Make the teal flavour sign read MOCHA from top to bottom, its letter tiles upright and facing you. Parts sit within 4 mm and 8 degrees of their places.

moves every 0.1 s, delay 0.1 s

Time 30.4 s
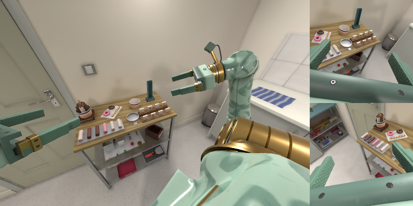C537 R516545338408537514515502599110e585592313 L441545296528534590596497471110e384566202

hold
B501500500
B503500500
R500500500 L500500500 B507499500
B511499500
B514498500
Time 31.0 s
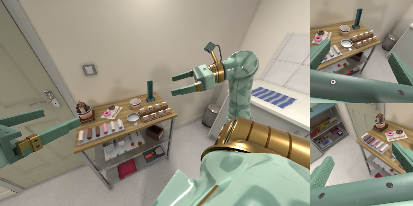C537 R516545338408537514515502599110e585592313 L441545296528534590596497471110e384566202

B517498500
B520498500
B522498500
B525497500
B527497500
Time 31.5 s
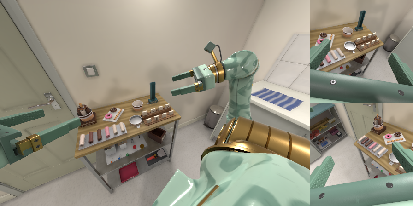C537 R516545338408537514515502599110e586592312 L441545296528534590596497471110e385566202

B529497500
B531497500
B532497500
B532496500
B532496500
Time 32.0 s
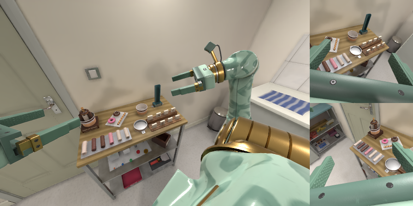C537 R516545338408537514515502599110e586592312 L441545296528534590596497471110e385566201

B533497500
B533497500
B532496501
B531497501
B530497500
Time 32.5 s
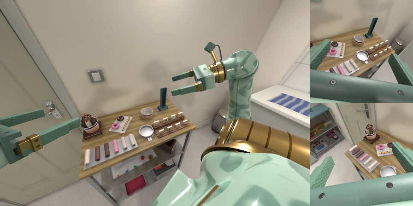C537 R516545338408537514515502599110e586592312 L441545296528534590596497471110e385566201

B528497499
B526497500
B524497500
B522498500
B518498500
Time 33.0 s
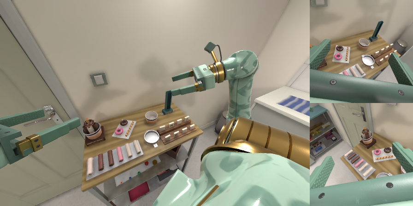C537 R516545338408537514515502599110e586592312 L441545296528534590596497471110e385566201

B515498500
B512499500
B509499500
B506499500
hold
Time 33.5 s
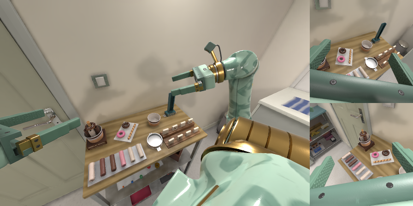C537 R516545338408537514515502599110e585592313 L441545296528534590596497471110e384566202

hold
hold
hold
hold
R502504505
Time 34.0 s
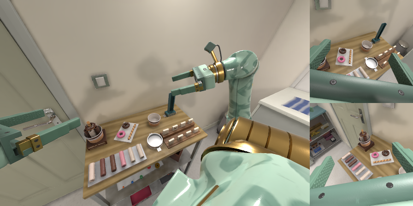C537 R516545338408537514515502599110e585592313 L441545296528534590596497471110e384566203

R505509510498501498500
R508518517493503493500
R511525524488505487500
R513528527485508483500
R514528526483510480500
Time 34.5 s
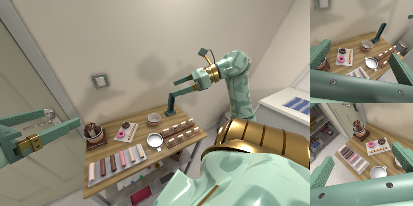C537 R520554347415551513522513597110e590589311 L441545296528534590596497471110e384566202

R514527524482512478500
R515525524484514478500
R515526525485515477500
R515525524486516477500
R516524524488517478500
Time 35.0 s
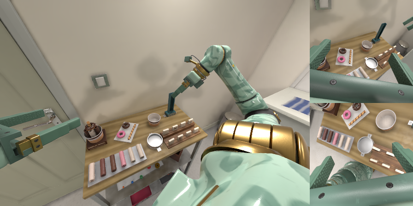C537 R528569361446584507553527581110e598570317 L441545296528534590596497471110e384566202

R516524524490517478500
R516523524492518477500
R517523524493519477500
R516523526495516480500
R515523526497513483500
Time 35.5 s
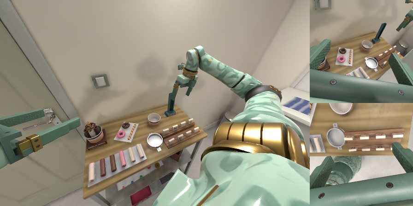C537 R537583375487599501584510553110e596552326 L441545296528534590596497471110e384566202

R511517520499508490500
R507510513500503496500
R503504506
hold
hold
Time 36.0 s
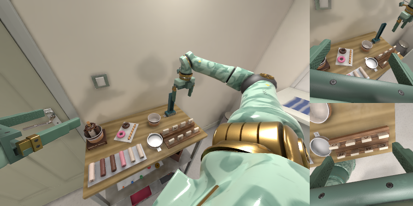C537 R541590383500600500590500544110e591544331 L441545296528534590596497471110e384566202

hold
R500500499
R501503498500500500460
R502508497500500500460
R504517495500500500460
R507529492500500500474
R510541488
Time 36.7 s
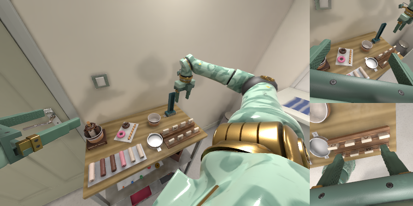C537 R542594381500600500590500544070e592546330 L441545296528534590596497471110e384566202

R512549486
R511550487
R508545490
R505534494
R502522497
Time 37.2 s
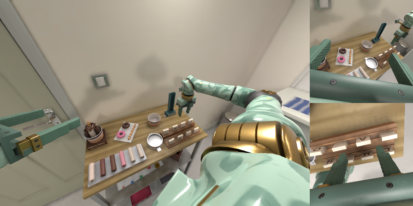C537 R547619375501600499590500544054e597556324 L441545296528534590596497471110e384566202

R501512498
hold
R500500500
hold
hold
R501504500
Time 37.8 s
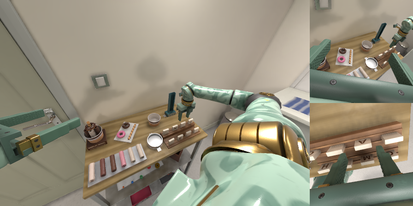C537 R548626374500600500590500544054e597558323 L441545296528534590596497471110e384566202

R502510499
R502514499
R502516499
R501516499
R501516499
